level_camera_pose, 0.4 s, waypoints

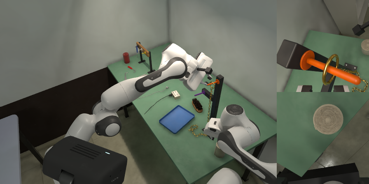R 323 992 642, -3 100 9, 88 7 -47, 80. L 277 743 858, 72 65 -25, -61 42 -68, 24. Camera 1201, -8 67 74, 99 13 0
R581748410497600509588507453080 L569686465572565475439542432024

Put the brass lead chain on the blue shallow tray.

R581748410497600510588507453080 L572691461573564475440542432024
